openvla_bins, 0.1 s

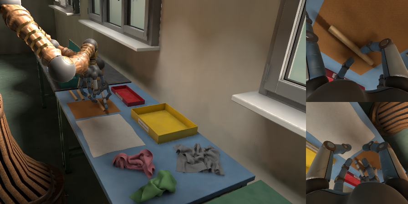R -368 -54 1539, -6 91 40, -50 -38 78, 54, tips 0 -37 179, 36 0 179, 0 36 179, -36 0 179. L -391 -2 1879, -6 91 40, -87 15 -46, 34, tips 0 27 163, 146 0 158, 0 -27 163, -146 0 157. Base. Camera 808, 6 -91 -40

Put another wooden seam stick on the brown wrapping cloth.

128 128 128 128 128 128 70 128 128 128 128 128 128 128 128 128 128 128 128 121 122 133 128 128 128 43 128 128 128 128 128 128 128 128 128 128 128 128 128 128 128
